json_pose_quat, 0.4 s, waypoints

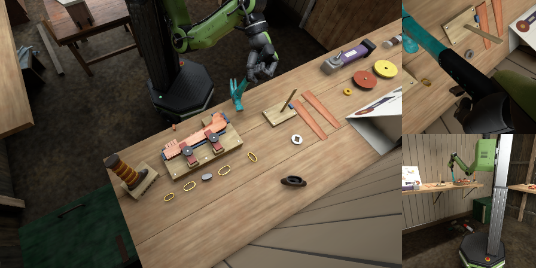R 583 -495 1096, 12 -93 -35, 73 33 -60, 0, tips 36 65 102, 20 37 69, 5 36 69, -9 34 66. Base. Camera 603 -944 1623, -18 39 -90, 92 40 -1
{"arm": {"position": [0.583, -0.495, 1.096], "rotation": [0.275, 0.299, 0.767, -0.497], "gripper": 0.000, "thumb": [0.036, 0.065, 0.102], "index": [0.020, 0.037, 0.069], "middle": [0.005, 0.036, 0.069], "ring": [-0.009, 0.034, 0.066]}, "base": [0.000, 0.000, 0.000]}

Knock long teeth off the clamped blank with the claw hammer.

{"arm": {"position": [0.627, -0.487, 1.067], "rotation": [0.246, 0.189, 0.810, -0.498], "thumb": [0.034, 0.070, 0.099], "index": [0.020, 0.046, 0.055], "middle": [0.006, 0.044, 0.054], "ring": [-0.009, 0.040, 0.046]}}
